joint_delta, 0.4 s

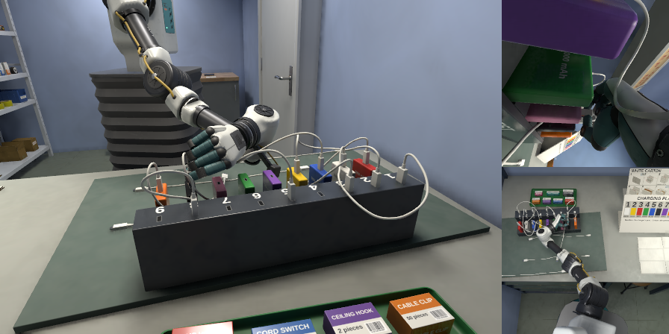R joints 31 29 34 -58 -89 49, 326 -674 135, -82 -45 -37, 34 -88 32, 0, tips 12 37 105, 19 55 106, 7 45 63, -11 43 56, -22 42 51. Torso joints 437. Base. Camera 509 -1110 347, -13 91 -39, 99 13 -2

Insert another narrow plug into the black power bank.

R500496485499505508500t509522487i505479485m500500500r500500500l500500500 B500500500
